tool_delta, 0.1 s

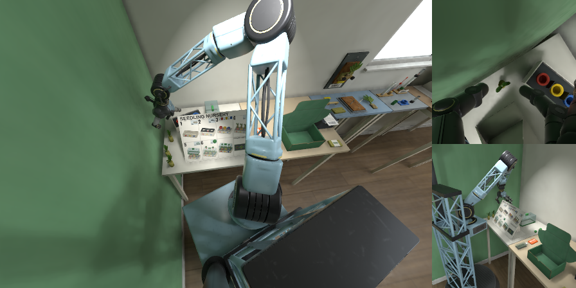R -315 652 615, -29 95 15, 45 -1 90, 59, tips 0 -42 175, 30 125 157, 0 40 178, -30 124 157. Base. Camera 843, 0 82 57, 100 0 0

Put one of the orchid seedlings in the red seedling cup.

R475453502500503502501t500500500i500501500m500500500r500500500 B500500500
